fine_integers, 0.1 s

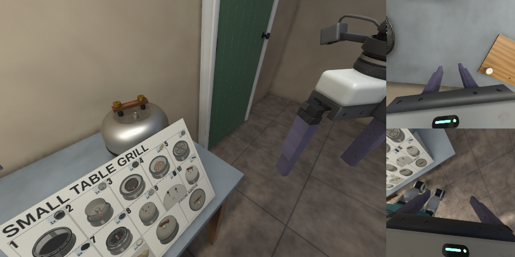R 370 -200 312, 0 0 -100, 26 -97 0, 128. L 360 609 173, 0 -1 -100, -92 40 0, 50. Base. Camera 155 9 550, 77 8 -63, 10 -99 0
36958,-20040,31237,31150,4073,-1,12800,36020,60862,17272,17165,-26279,67,4974,0,0,0

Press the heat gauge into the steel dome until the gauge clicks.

36955,-20037,31236,31138,4073,2,12800,32243,65399,14772,17175,-26278,11,4974,2,6,-1
